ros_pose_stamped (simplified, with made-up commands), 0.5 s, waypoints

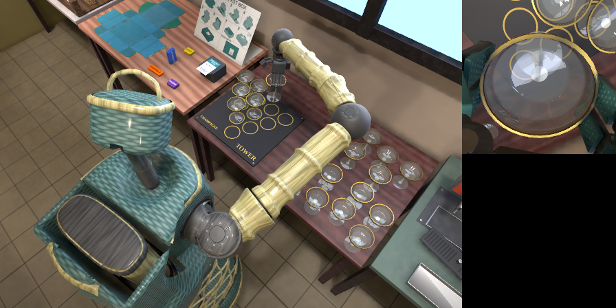R 822 24 258, -2 1 -100, 88 48 -1, 90. Base. Camera -116 -419 1279, 42 33 -85, 57 -82 -3
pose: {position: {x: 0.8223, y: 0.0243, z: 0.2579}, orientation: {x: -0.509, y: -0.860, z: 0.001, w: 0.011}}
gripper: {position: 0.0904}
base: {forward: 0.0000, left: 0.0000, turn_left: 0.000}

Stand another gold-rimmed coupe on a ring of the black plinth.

pose: {position: {x: 0.8594, y: 0.0441, z: 0.1663}, orientation: {x: -0.562, y: -0.827, z: -0.002, w: 0.006}}
gripper: {position: 0.0807}
base: {forward: 0.0001, left: 0.0000, turn_left: 0.000}
